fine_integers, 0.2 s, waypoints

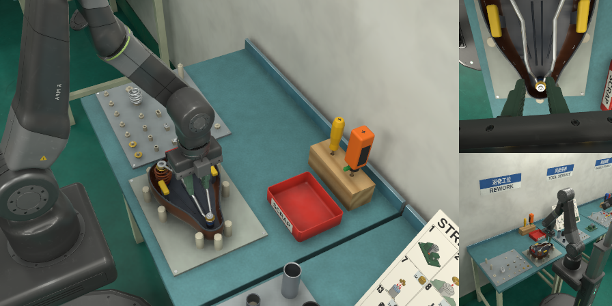R 403 -42 139, 0 0 -100, 100 4 0, 28. Base. Camera 145 -737 1002, 31 63 -72, 89 -45 -1
40346,-4234,13920,-21744,-22610,0,2812,0,0,0

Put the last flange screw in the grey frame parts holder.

41104,-7942,12074,-22129,-22222,2,2812,-15,-23,0
